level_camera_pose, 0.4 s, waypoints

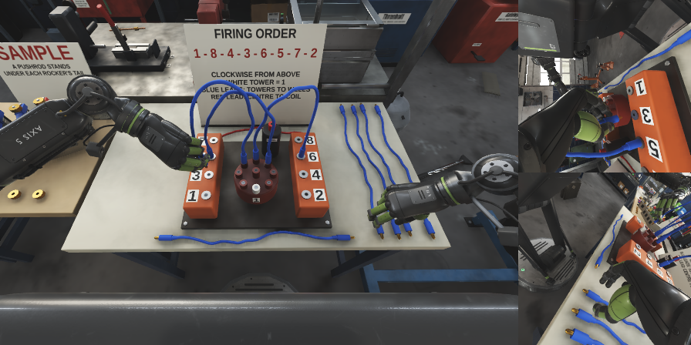R 320 517 187, 1 100 1, -100 1 0, 40, tips 15 19 124, 24 74 125, 6 74 125, -10 40 66, -21 39 59. L -136 408 303, 55 75 38, -58 0 82, 4, tips 18 -35 124, 24 -58 126, 6 -51 126, -10 -44 55, -22 -42 50. Base. Head 0 57. Camera 1428, 0 84 54, 100 0 0
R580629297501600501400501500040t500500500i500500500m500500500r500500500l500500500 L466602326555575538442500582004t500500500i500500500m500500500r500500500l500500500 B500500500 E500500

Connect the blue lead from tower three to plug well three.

Ri500501500 L466607326553576538442500582000t505452470i494526487m497526482r500501501
